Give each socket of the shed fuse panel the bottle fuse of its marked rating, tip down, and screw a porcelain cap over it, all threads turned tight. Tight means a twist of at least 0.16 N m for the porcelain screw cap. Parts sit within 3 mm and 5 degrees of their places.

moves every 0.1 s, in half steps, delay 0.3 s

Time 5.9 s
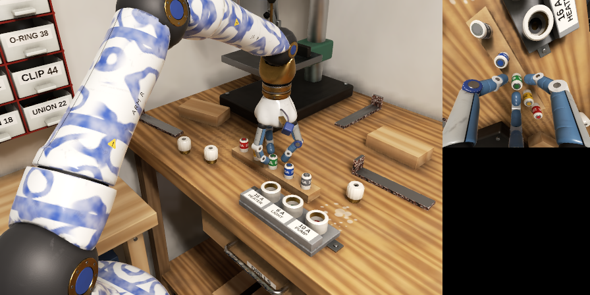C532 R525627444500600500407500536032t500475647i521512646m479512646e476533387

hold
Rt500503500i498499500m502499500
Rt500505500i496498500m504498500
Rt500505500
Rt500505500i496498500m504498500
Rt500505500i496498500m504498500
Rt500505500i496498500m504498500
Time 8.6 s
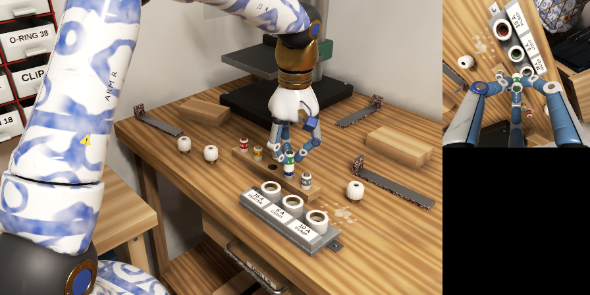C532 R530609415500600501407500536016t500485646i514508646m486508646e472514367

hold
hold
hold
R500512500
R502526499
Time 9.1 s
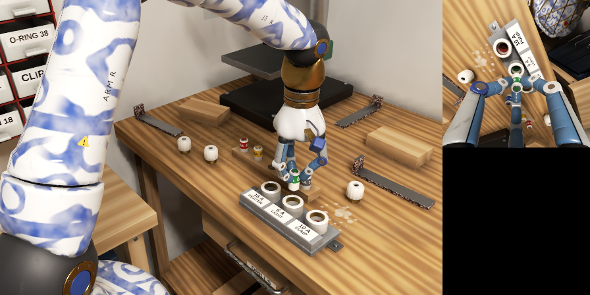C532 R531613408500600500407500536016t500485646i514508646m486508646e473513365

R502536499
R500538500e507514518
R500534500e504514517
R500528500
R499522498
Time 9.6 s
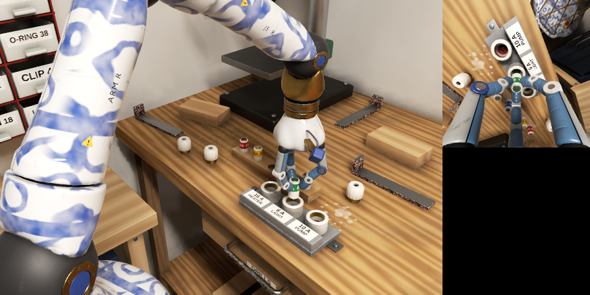C532 R531619408500600500407500536016t500485646i514508646m486508646e474514367

R500518500
R500510500
hold
hold
Rt500504498i494497497m506497497
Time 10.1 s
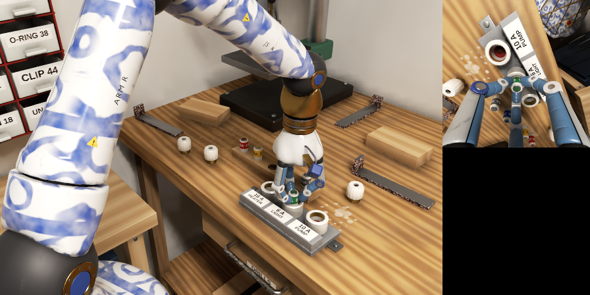C532 R531626408500600500407500536016t500485646i514508646m486508646e476517370

Rt500501500i499500500m501500500
R500500500500498500500t500499500i501500500m499500500
R500498500t500498500i501501500m499501500
R500496500500498500500t500498500i502501500m498501500
R500494500500498500500t500497500i502501500
R500484500500498500500t500493500i505503500m495503500
R500472500
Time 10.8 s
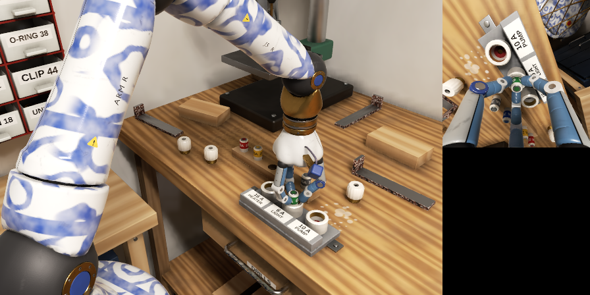C532 R531626408500600500406500535020t500483647i516509647m484509647e476517370

R500458500
R500448503
R492440519
R483442542
R473464571
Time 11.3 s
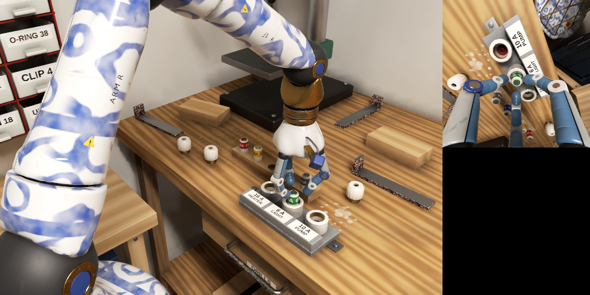C532 R531620408500600500406500534032t500476647i521512647m479512647e474515368

R465488593
R463502603500502500500
R463504603e490538554
R460504603e490542557
R460506603e493546555
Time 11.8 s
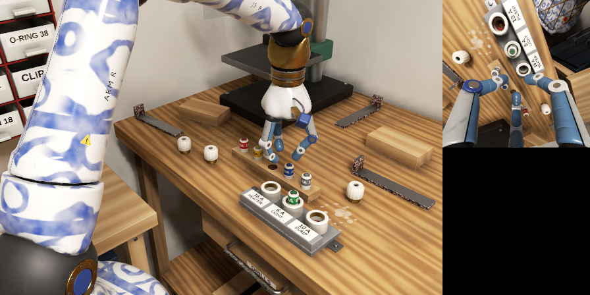C532 R526608422500600499406500534033t500476647i521512647m479512647e471516371

R461510601e497554554
R463516597503502500500e500562554
R469532579
R479546556
R490542532
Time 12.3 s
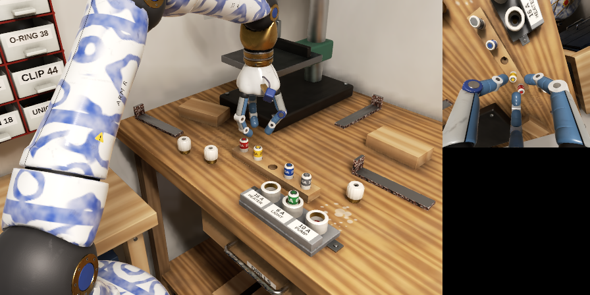C532 R515610450500600499406501535033t500476647i521512647m479512647e469528386

R496532514
R500516503
hold
hold
hold
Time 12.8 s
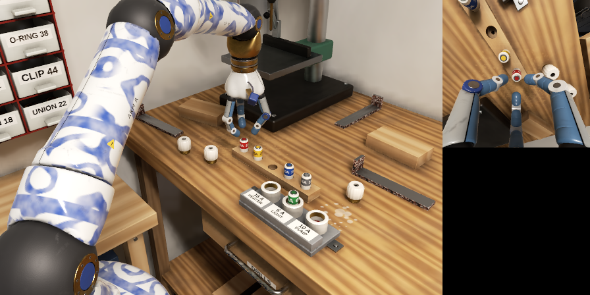C532 R509619464500600500407500536033t500476647i521512647m479512647e470541395

hold
R499508498
R499516498
R498524501
R500528500
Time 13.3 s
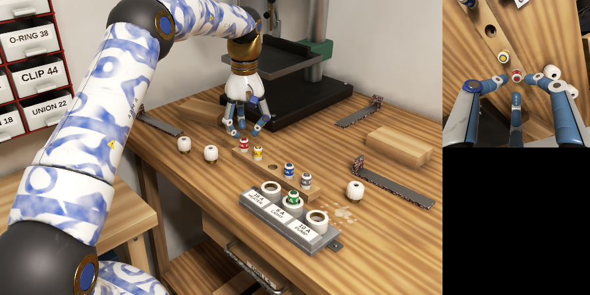C532 R510620464500600500407500536033t500476647i521512647m479512647e470540395

R500526500
R500518500
R499510498
hold
hold
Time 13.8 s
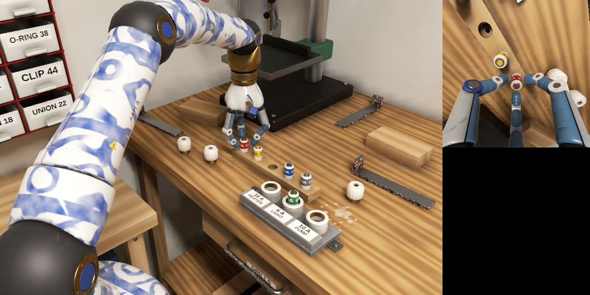C532 R509627464500600500407500536033t500476647i521512647m479512647e470542396

hold
Rt500503500i498498500m503498500
Rt500505500i496497500m505497500
Rt500505500
Rt500505500i495498500m505497500
Rt500505500i495498500m505497500
Rt500505500i495498500m505497500
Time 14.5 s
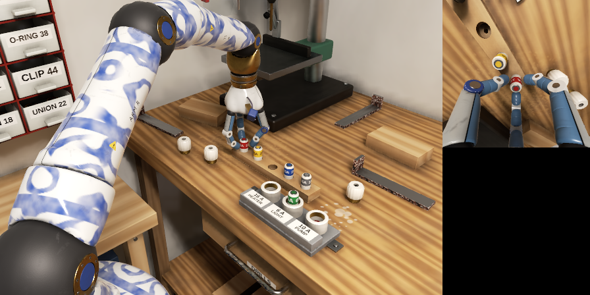C532 R509628464500600500407500536028t500478647i520511647m481511647e470542396

Rt500501500i495497500m501500500
Rt500503498i496497498m505497497
Rt500507496i492495495m510494494
Rt500508496
R500498500
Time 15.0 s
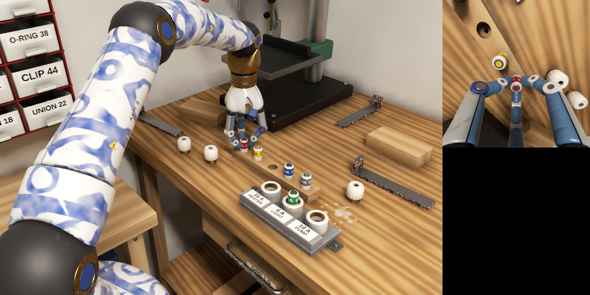C532 R509627464500600500407500536018t500483647i514509648m485509648e470542396

R500488500i492496496
R500474500
R502458499
R503444497
R509430482
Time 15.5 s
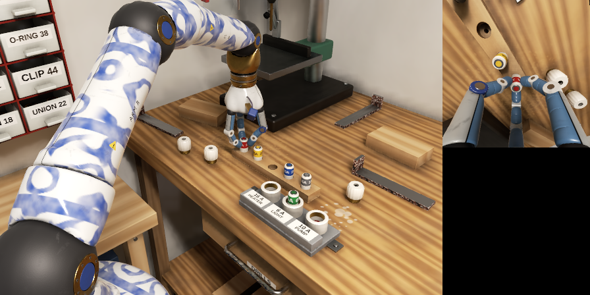C532 R509627464500600500407500536016t500484646i514508646m486508647e470542396

R517428460
R531448433i491495495m509494495
R540476410t500508496i490494494m511493494e499442454
R544492402t500509496i489494494m512492494
R544498402t500510496i489494494m512492493
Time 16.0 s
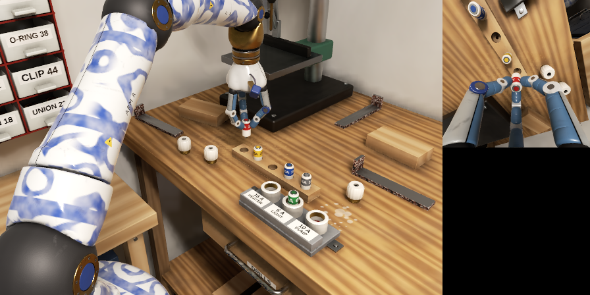C532 R511611460500600501407500536016t500484646i514508646m486508647e470534391

R546500401
R544498399
R544498399
R546498401
R546500401
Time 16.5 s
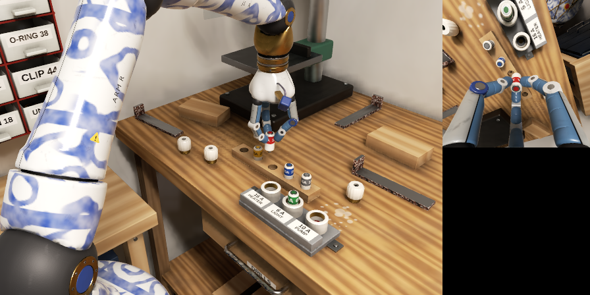C532 R523608434500600501407500536016t500484646i514508646m486508646e471520377

R546502401e510484468
R540508413t500508496i491494495m510493494
R533514429t500509496i489494495m512492494
R520520455i491495495m510493495
R511522478t500507497i492496496m509494496
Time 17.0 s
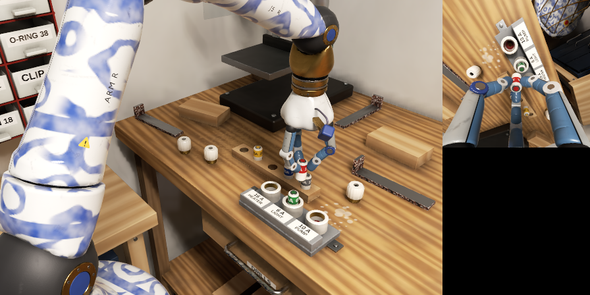C532 R536608406500600501406500535016t500484647i514508646m486508646e474513364

R502514493
hold
R500500500m509494495
hold
hold
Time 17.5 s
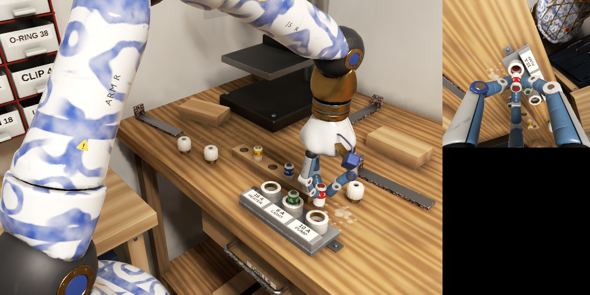C532 R541613396500600500406500535016t500484647i513508646m486508647e477513362

hold
R500512500
R501526502500502500500
R501536502
R500538500
R499534498
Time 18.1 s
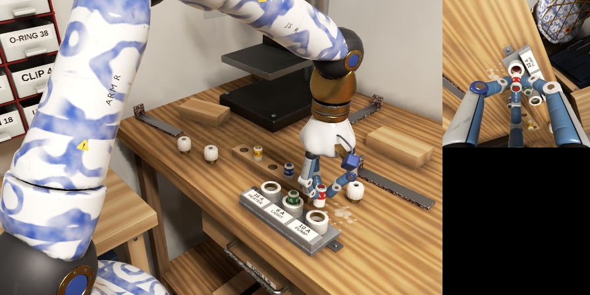C532 R541614396500600500407500535016t500484647i514508646m486508647e477513363

R499526498
R500522500
R500518500
R500510500
Ri493495496
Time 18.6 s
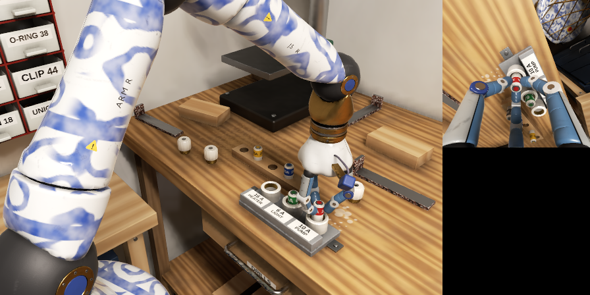C532 R541623396500600500407500536016t500484647i514508646m486508647e480516365

hold
hold
R500502500500498500500t500504498i496497498m505497498
R500500500t500501500i499500500m500500501
R500500500500498500500t500499500i501501500m499500500
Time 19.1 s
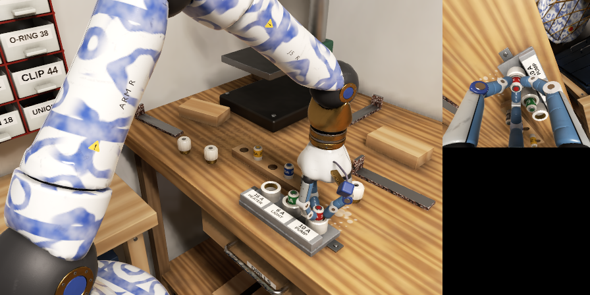C532 R541626396500600500407500536016t500484647i514508646m486508647e481517366

Rt500498500i501501500m499501500
R500498500500498500500t500498500i502501500m498501499
R502494499t500497500i502501500m497501500
R502484499500498500500t500494500i506503500m494503500
R500474500i505502500
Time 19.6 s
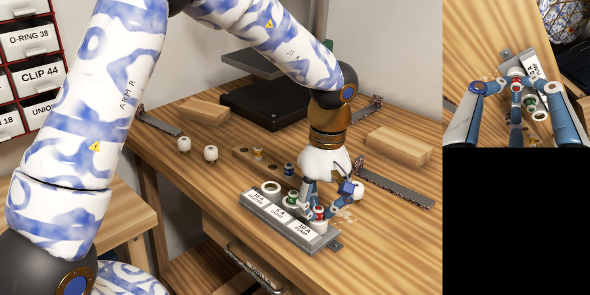C532 R541626396500600500406500535020t500482647i515509647m484509647e481517366

R500464500m497502500
R500454503
R500444513
R499442527
R500460557e493510523
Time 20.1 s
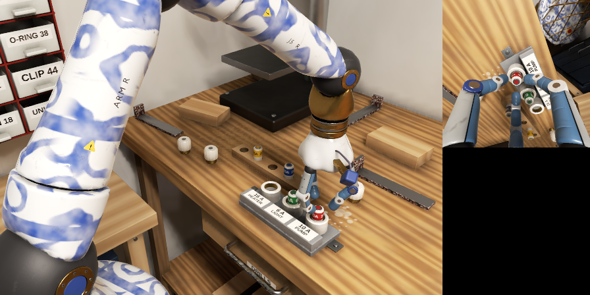C532 R541619396500600500406500534032t500476647i521512647m479512647e480515364

R500484585498502501500
R501506600
R499522594
R499536571502502499500
R499546550
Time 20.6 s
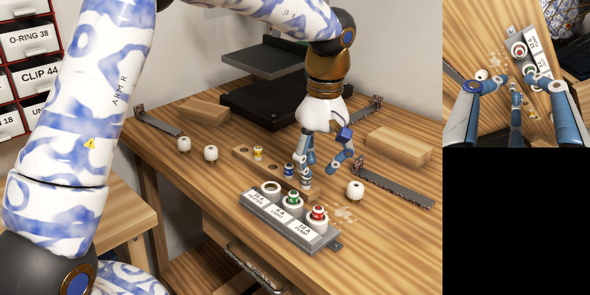C532 R541609410500600499406500534033t500476647i521512647m479512647e477516367

R500542526
R500530510
R498514501
R500504500
hold
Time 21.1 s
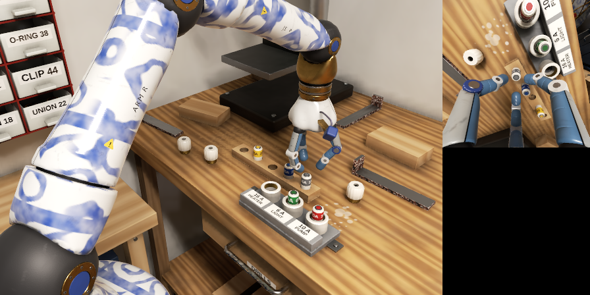C532 R541619425500600499406500535033t500476647i521512647m479512647e481526378

hold
R500506497
R500514497
R500524500
R500530500
R502526499
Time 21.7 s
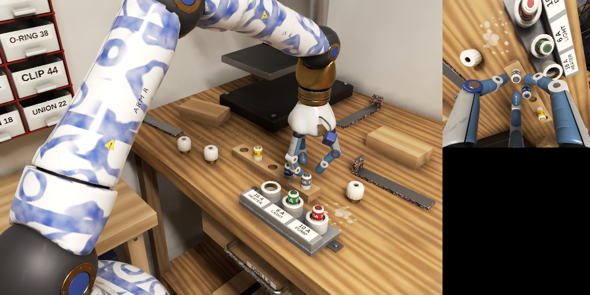C532 R541621425500600500406500535033t500476647i521512647m479512647e482526378

R500518497
R499510498
hold
hold
hold
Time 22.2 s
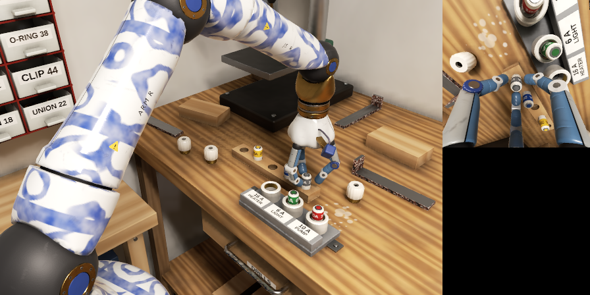C532 R541627425500600500406500535033t500476647i521512647m479512647e483529380

Rt500506500i496498500m505497500
hold
Rt500506500i495498500m506497500
Rt500506500i495498500m506497500
Rt500506500i495497500m506497500
Rt500501500i496497500m501499499
R500500500t500503499i498498499m504497498
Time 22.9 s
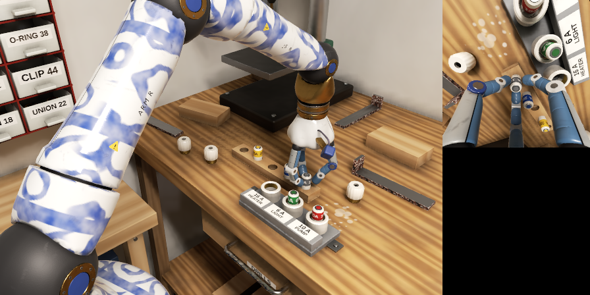C532 R541628425500600500406500535023t500482647i517510647m483509647e483529380

Rt500507496i493496496m509494495
Rt500509496i491495495m512493494
hold
R500494500
R500484500
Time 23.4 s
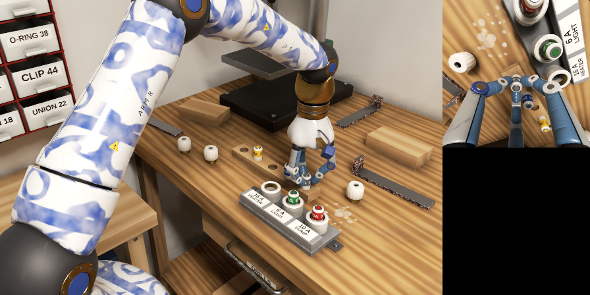C532 R541628425500600500406500535017t500484647i514508647m485509648e483529380

R500470500
R500458500e489490496
R496444498
R487430497
R468434493
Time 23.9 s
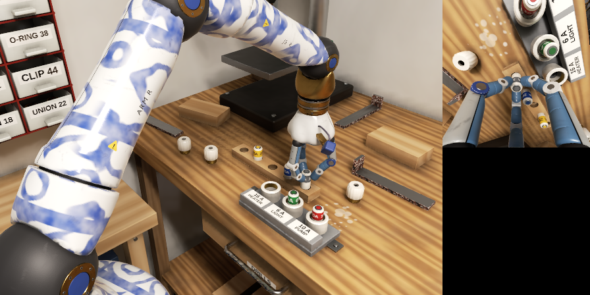C532 R541624425500600500406500535016t500485647i514508647m486509647e482528379

R438456484t500509496i490495495m512492494
R422482481t500510495i489494494m513491493
R428504481t500511495i488493493m514491492
R449520488
R474524493
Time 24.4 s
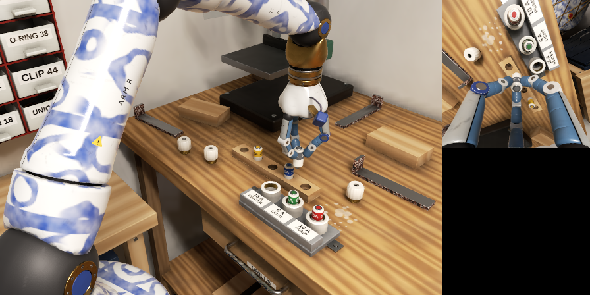C532 R533609423501600500406501535016t500485647i514508647m486509647e474519373

R490518498t500509496i490495495m512492494
Rt500508497i492496496m510493495
hold
hold
R501512502
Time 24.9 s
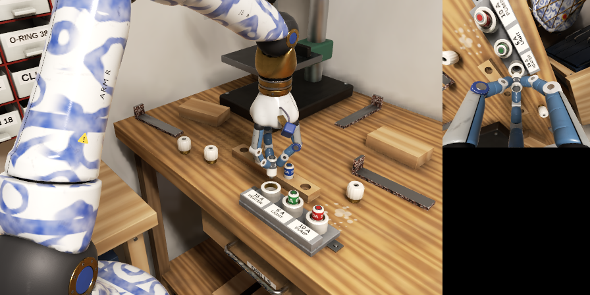C532 R521613420501600500406501535016t500485647i514508646m486508647e468514369

R501526502
R503536500
R502538499
R500534500
R500528500
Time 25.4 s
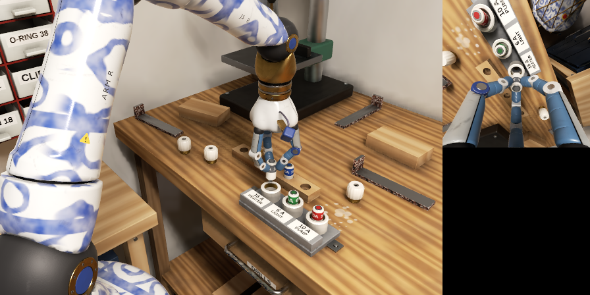C532 R521616420500600500406500535016t500485647i514508646m486508647e469515371

R500522500
R499518498e499508511
hold
R500502500
Rt500509495i491495495m512493493
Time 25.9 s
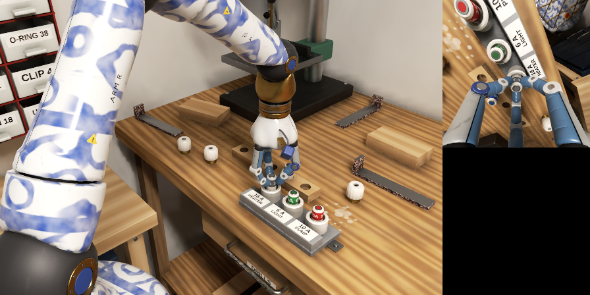C532 R522625420500600500406500535016t500485647i514508646m486508647e471518374

Rt500508496m512493494
Rt500507497i493496497m509494496
Rt500502499i497499499m503498499
R500500500t500499500i501500500m499500500
R500500500500498500500t500499500i501501500m499500500
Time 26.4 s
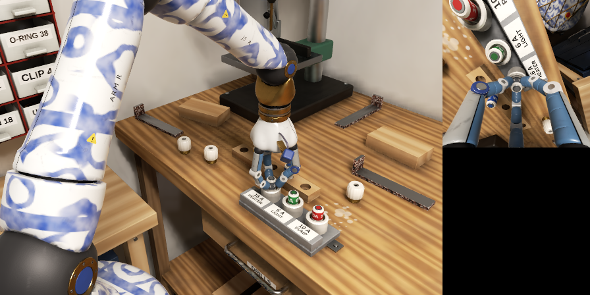C532 R522626420500600500406500535016t500485647i514509646m486509647e471519375

R500498500t500498500i501501500m498501500
R500496500500498500500t500498500i502501500m498501500
R500494500500498500500t500494500i505503500m495503500
R500484500t500489500i509505500m492505499
R500474500t500488500i511506500m490506499
R500462500i507504500m493504499
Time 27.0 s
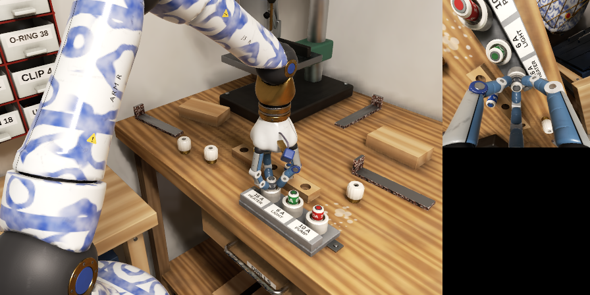C532 R522625420500600500406500534021t500482647i516510647m483510648e471518374

R497452503500496500500
R490442513500488500500
R479442528498480501500
R461462553498468501500
R443486572500458500500
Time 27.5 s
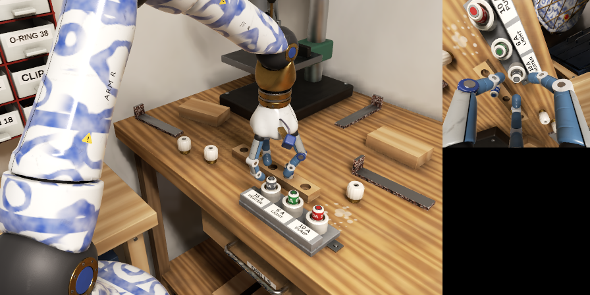C532 R521617420501600500405500533046t500469647i527516647m473516647e469515371

R436498580500454500500
R435502582501454502500e483522537
R435504582501454502500
R434508580501454502500
R438518579501454502500
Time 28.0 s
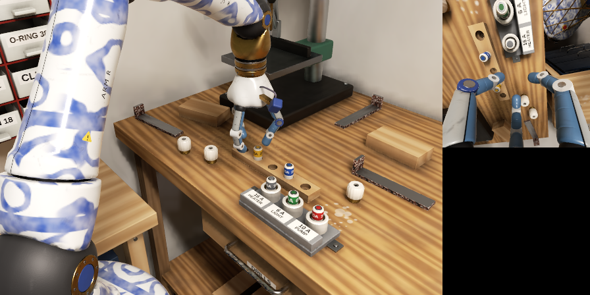C532 R509609435501600499400501501047t500469647i527516647m473516647e466516373

R443530572503454500500
R458548553503454500500
R476558527502458499500
R493550511503468500500
R498532501501480502500
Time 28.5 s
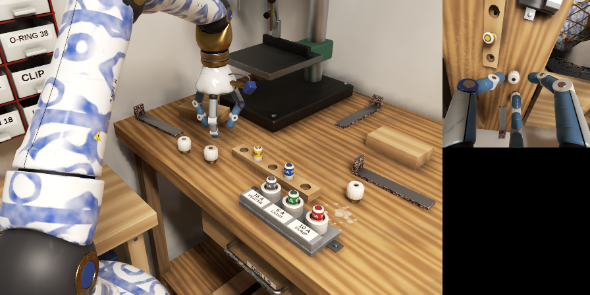C532 R492613456500600499409500458047t500469647i527516647m473516647e463525385

R500516497500490500500
R500504500
hold
hold
R500508500
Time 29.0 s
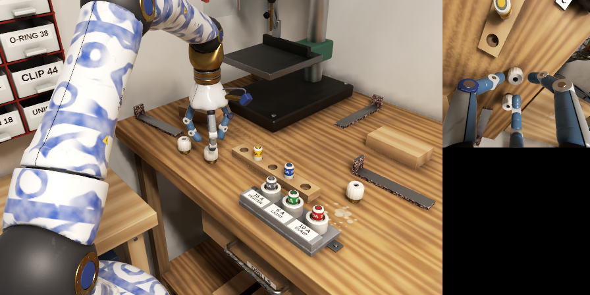C532 R489624460500600499423500436047t500469647i527516647m473516647e464531389

R500516500
R500524500
R500530500
R500528500
R500520500
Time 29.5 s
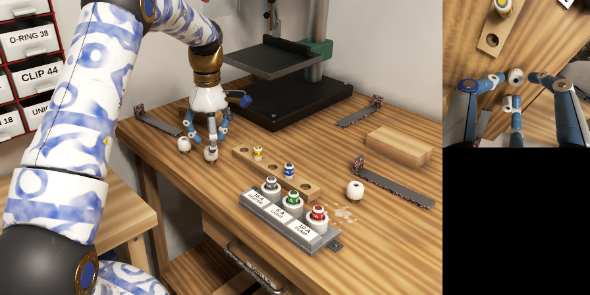C532 R489625460500600500423500436047t500469647i527516647m473516647e464531390

hold
R500502500
hold
hold
Rt500506500i496497500m504497500
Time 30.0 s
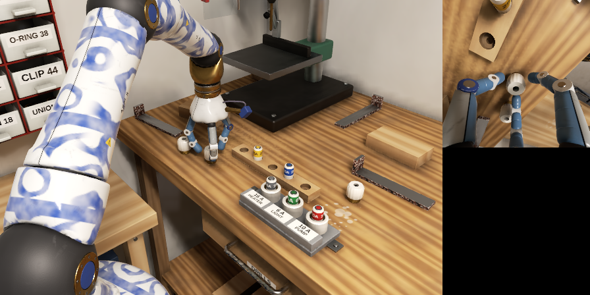C532 R489631460500600499423500436047t500469647i527516647m473516647e465534391

hold
Rt500506500i496497500m504497500
Rt500506500i496497500m504498500
Rt500506500i496498500m504498500
Rt500506499i495498500m504498500
Rt500502499i499499499m501499499
Rt500506497i493496497m507496497
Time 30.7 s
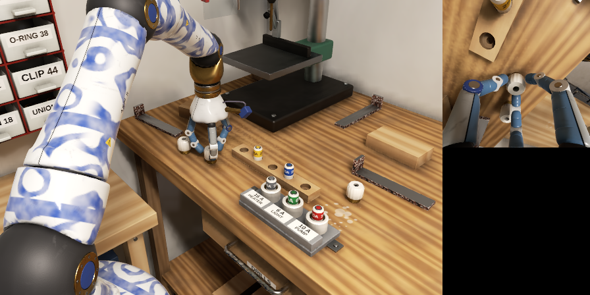C532 R489631460500600500423500436034t500476647i522513647m477513647e465534391

Rt500510495i488493494m512493494
Rt500513494i484491492m516491492
R500494500t500512495m515491493e493498501
R500482500
R500468500
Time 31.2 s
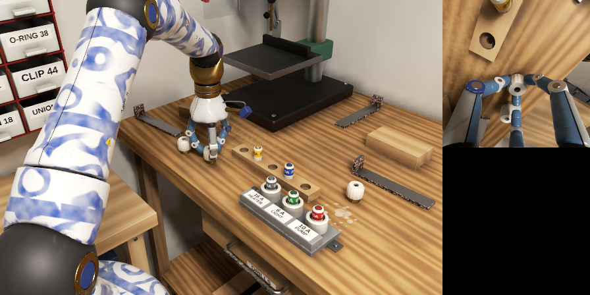C532 R489631460500600500423500436029t500480646i520512646m479512646e465534391

R502458499
R502442499500498500500
R503422497500494500500
R515420483500490500500
R536438455500486500500
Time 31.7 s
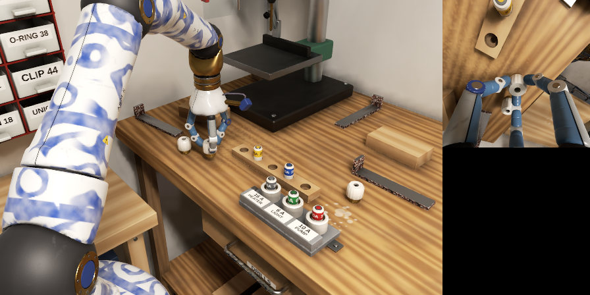C532 R489625460500600500423500436028t500480646i520511646m480512646e464531390

R552462434498486501500
R559482424498486501500e516464453
R562494421500486500500e515468455
R562498418500486500500e525472451
R565500418498486501500e544476446
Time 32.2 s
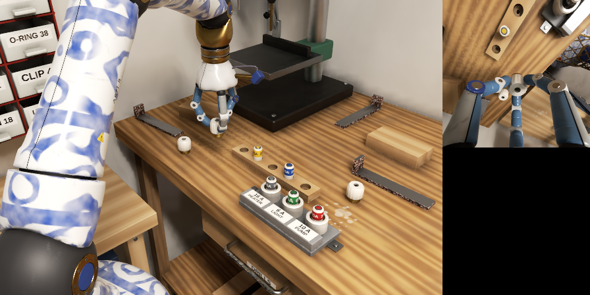C532 R496608452500600500429500429028t500481646i520511646m480512646e466521380

R564502420498486501500e567482433
R559506426498486501500e576490428
R549512437500486500500e572500433
R534518457500488500500e556506452
R519520476500492500500e535508474
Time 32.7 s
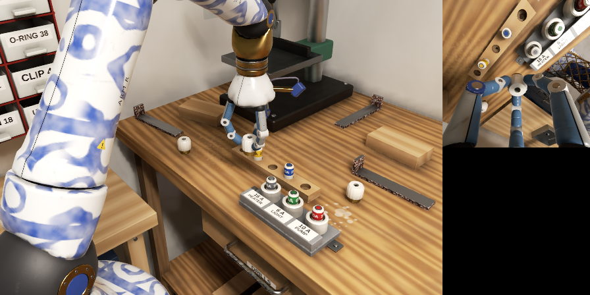C532 R513608430500600500440500420028t500481646i520511646m480512646e476514365

R506516492e518506490
R500508497
hold
hold
hold
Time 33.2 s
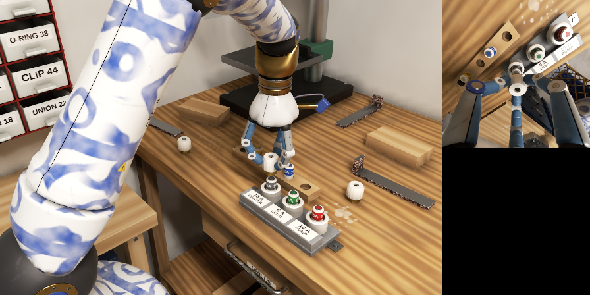C532 R522613420500600500447500415028t500481646i520511646m480512646e489515354

R503508503t500511496i484493493m515491493
R505518503e518512503
R505526503e526516500
R503528500e524516498
R500526500e520512499
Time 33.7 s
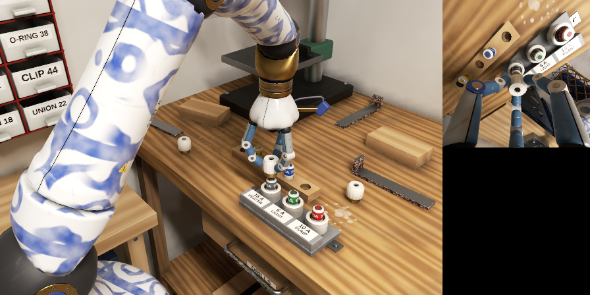C532 R522614420500600500447500415028t500480646i520512646m480512646e490515354

R500522500e517510499
R499518498
R499514498500504500500
R500508500500526500500
R502504499500552500500
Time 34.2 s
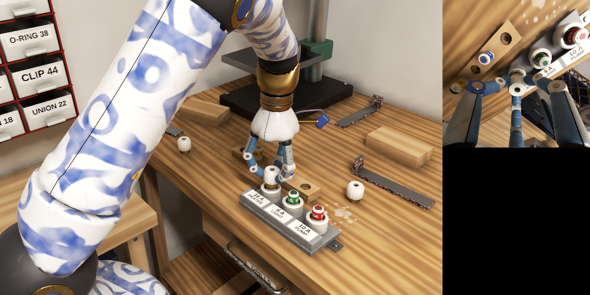C532 R522621420500600500447500415028t500481647i519512646m480512646e496519354

R500504500500582500500
R500504500499604498500
R500504500497612500500
R501504502498614501500
R501504502500614500500
